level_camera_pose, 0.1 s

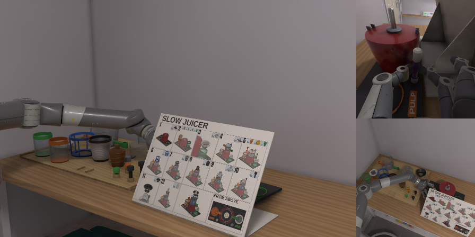R 18 514 1551, 68 39 -62, -67 -1 -74, 9, tips 0 -17 176, 30 94 176, 0 15 178, -30 95 177. Base. Camera 595, 0 22 97, 100 2 0
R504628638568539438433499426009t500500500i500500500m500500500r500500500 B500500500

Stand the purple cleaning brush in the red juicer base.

R504630638568539438433499426000t500506498m500490496r500499500
